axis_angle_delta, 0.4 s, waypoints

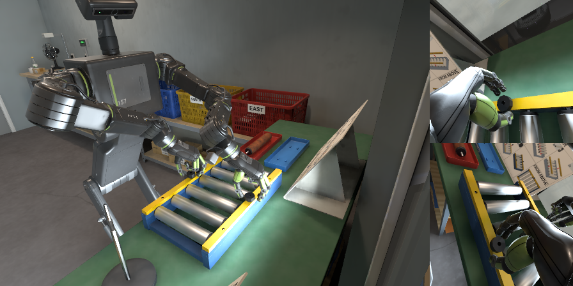R 364 -3 93, -1 0 -100, 73 68 -1, 40, tips 15 19 125, 23 74 125, 6 74 125, -10 40 66, -22 40 59. L 608 -1 94, 0 0 -100, -92 -39 0, 40, tips 15 -19 124, 23 -75 125, 6 -75 125, -10 -40 66, -21 -39 59. Base. Camera 916 -529 562, -57 70 -43, 79 61 -6

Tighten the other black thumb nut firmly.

right position: 0.2 0.1 0.0; rotation: 0.37 0.32 -0.87 0.4; gripper: 3.0; thumb: 0.0 0.5 0.0; index: 0.1 -0.5 0.0; middle: 0.0 -0.5 0.0; ring: 0.0 0.0 0.0; little: 0.0 0.0 0.0
left position: 0.0 0.3 0.0; rotation: 0.69 0.53 -0.49 0.3; gripper: 3.2; thumb: 0.0 -0.4 0.0; index: 0.0 0.3 0.0; middle: 0.0 0.4 0.0; ring: 0.0 0.0 -0.1; little: 0.0 0.0 0.0
base: 0.0 0.0 0.0
